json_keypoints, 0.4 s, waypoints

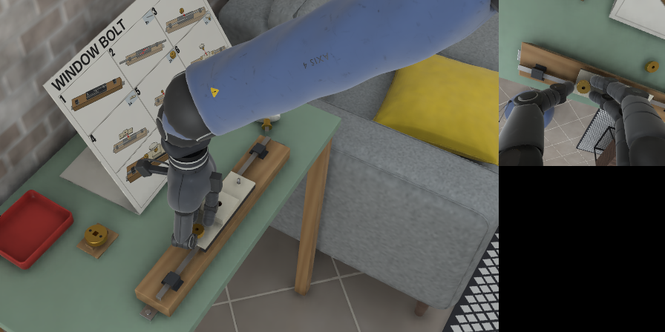R 675 -658 74, 1 1 -100, -7 -100 -1, 27, tips 0 -25 176, 15 24 178, -15 24 178. Base. Camera 466 -67 992, 12 -62 -77, -98 -19 0
{"arm": {"points": [673.9, -658.8, 194.4, 676.1, -634.5, 74.5, 673.1, -681.2, 74.2], "thumb": [0.0, -25.2, 176.5], "index": [15.2, 24.0, 177.6], "middle": [-15.2, 24.2, 177.8]}, "base": [0.0, 0.0, 0.000]}

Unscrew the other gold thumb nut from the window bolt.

{"arm": {"points": [676.3, -659.8, 198.4, 695.8, -644.4, 78.5, 658.1, -674.5, 78.2], "thumb": [0.0, -25.6, 176.4], "index": [15.2, 24.4, 177.5], "middle": [-15.2, 25.0, 177.8]}, "base": [-0.1, 0.0, -0.001]}
